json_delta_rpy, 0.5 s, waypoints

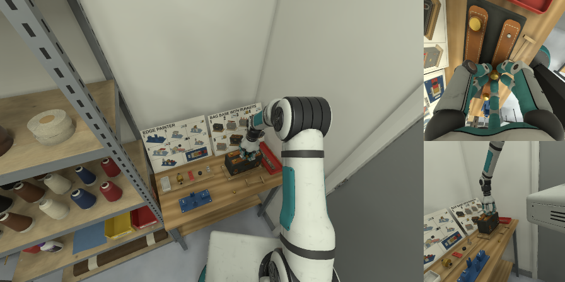R 630 60 167, 0 0 -100, -99 14 0, 25, tips 0 -21 147, 20 -6 147, 12 16 146, -12 17 146, -19 -6 146. Base. Camera 22 196 953, 66 8 -75, 12 -99 0

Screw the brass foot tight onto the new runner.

{"arm": {"position": {"x": -0.2, "y": -0.1, "z": 0.9}, "rotation": {"roll": -0.1, "pitch": 0.1, "yaw": -11.8}, "grip": 0.10, "thumb": {"thumb_x": 0.0, "thumb_y": 4.5, "thumb_z": -1.5}, "index": {"index_x": -4.7, "index_y": 0.8, "index_z": -0.5}, "middle": {"middle_x": -2.0, "middle_y": -2.9, "middle_z": 0.2}, "ring": {"ring_x": 3.0, "ring_y": -3.8, "ring_z": 0.2}, "little": {"little_x": 3.5, "little_y": 0.8, "little_z": 0.2}}, "base": {"forward": -0.3, "left": 0.2, "turn_left": 0.0}}
